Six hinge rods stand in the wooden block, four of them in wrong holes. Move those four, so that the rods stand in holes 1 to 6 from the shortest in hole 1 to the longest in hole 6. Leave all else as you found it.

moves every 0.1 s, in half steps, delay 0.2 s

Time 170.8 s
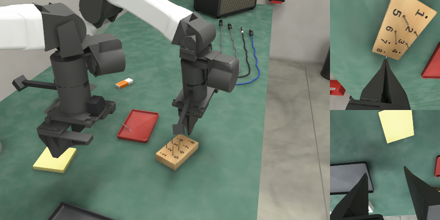C535 R449604363498600498535502594075 L517622396513596523410502544001

L496512499498502502500
L498516502
L498514500498500502500
L500512500
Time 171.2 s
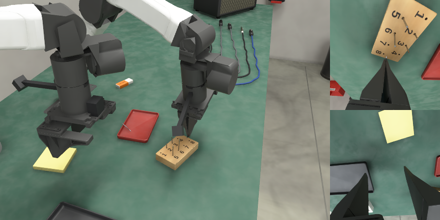C535 R449604363498600498535502594075 L516624397512597523410501544001

hold
hold
L500508500500500502512
hold
hold
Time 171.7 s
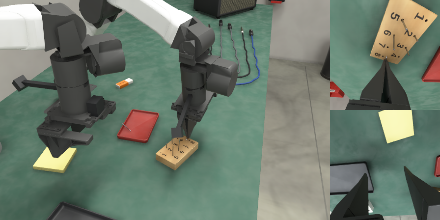C535 R449604363498600498535502594075 L516625397512597522410501544001

hold
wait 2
L504490501498500500500
L504474499496500499500
L504474501485500504500
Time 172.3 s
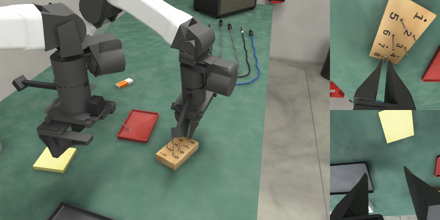C535 R449604363498600498535502594075 L516625397512597522410501544013

L504484501474500510500
L502494502467500517500
L499500504465500519500
L499498504462502521500
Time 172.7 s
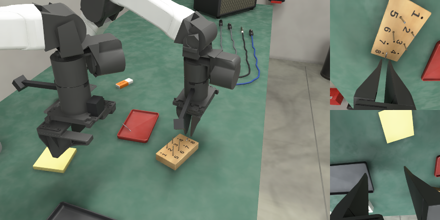C535 R449604363498600498535502594075 L517623397506599511410501544013

L499498504462502521500
L502502502462502521500
L502504502462500521500
L502504502462500521500
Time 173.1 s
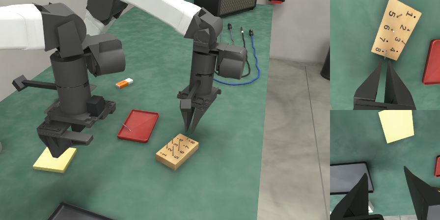C535 R449604363498600498535502594075 L516622397494599489411500545013

L502500502462500521500
L502498502463500519500
L502498502463500519500
L502500502462500521500
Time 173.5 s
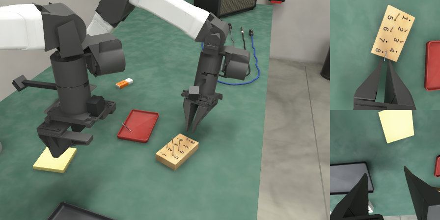C535 R449604363498600498535502594075 L516622398482593467411499545013

L502500502462500521500
L502502502462500521500
L500500502463500519500
L502500502474500512500
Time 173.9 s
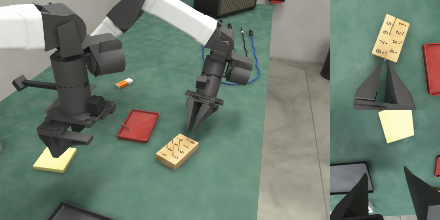C535 R449604363498600498535502594075 L516622398472581448411498546013

hold
hold
L502500500498500502500
hold
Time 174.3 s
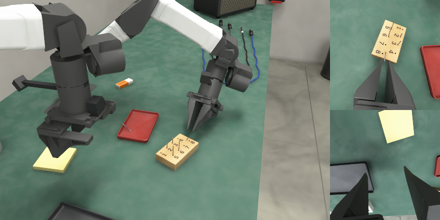C535 R449604363498600498535502594075 L516622398468573440411499546013

hold
L497504493
L492508489498498502500
L491518491497496504500
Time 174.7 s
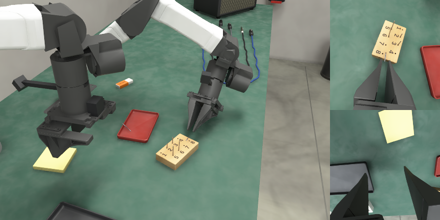C535 R449604363498600498535502594075 L516622398467573440412499547013

L489522490497498504500
L493516491497498504500
L495512493
L497510495498498502500
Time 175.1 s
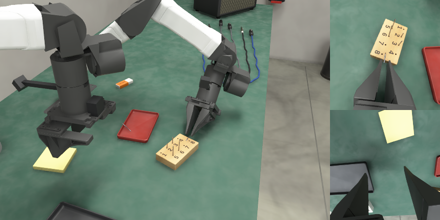C535 R449604363498600498535502594075 L515626397467571438411498545013

hold
hold
hold
hold
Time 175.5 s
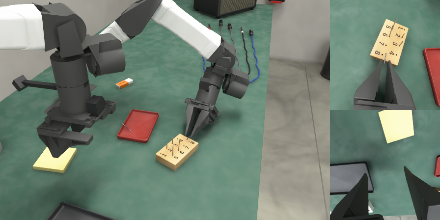C535 R449604363498600498535502594075 L515626396467571437410498544013

L496508497500500502487
hold
hold
hold
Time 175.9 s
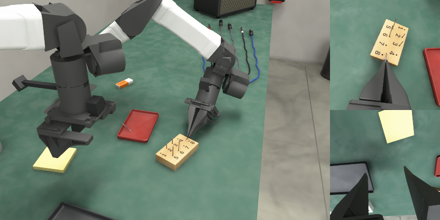C535 R449604363498600498535502594075 L515626396467570437410498544001

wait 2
L498494500504502499500
L498480500507502495500
L502462500512500490500
L506448499512500486500
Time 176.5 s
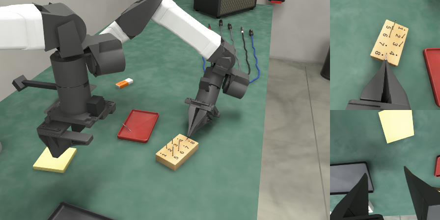C535 R449604363498600498535502594075 L515626396467571438411498545001

L507454497511504483500
L503468496507510481500
L501482494505514481500
L499484494503516478500
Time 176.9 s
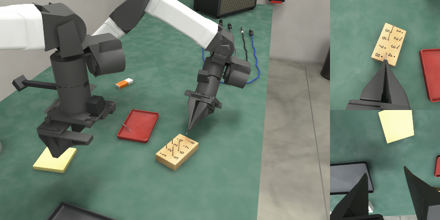C535 R449604363498600498535502594075 L515619396472577443411502546001

L499482492504520474500
L500478490507526469500
L494478489507528467500
L492480489507530467500
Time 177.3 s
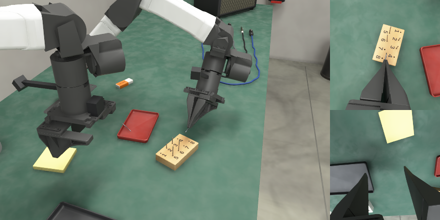C535 R449604363498600498535502594075 L515617395476582447417511555001

L490482488507528467500
L488484486509528467500
L486486486509528467500
L486486486507530465500
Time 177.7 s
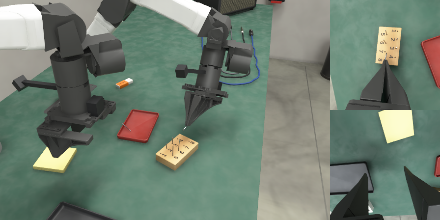C535 R449604363498600498535502594075 L514614393484588454431523569001

L486488486507530465500
L486488486507530465500
L486488484509528467500
L486488484507528467500
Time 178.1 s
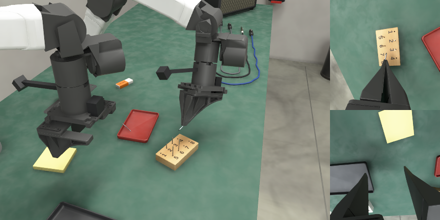C535 R449604363498600498535502594075 L511612390495592461450532580001

L484492483507528465500
L484494485507528465500
L482494485507528465500
L484496485507528467500
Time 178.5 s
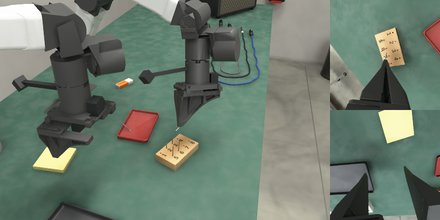C535 R449604363498600498535502594075 L509611387508593465471536589001

L482498485507530467500
L484500485509530467500
L484502487509528465500
L484502487507528465500
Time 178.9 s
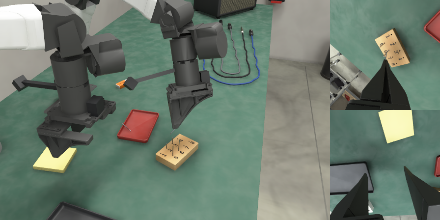C535 R449604363498600498535502594075 L506610385520592466494536593001

L483506489507528465500
L483508489507528467500
L485510490507528467500
L485510492507528467500
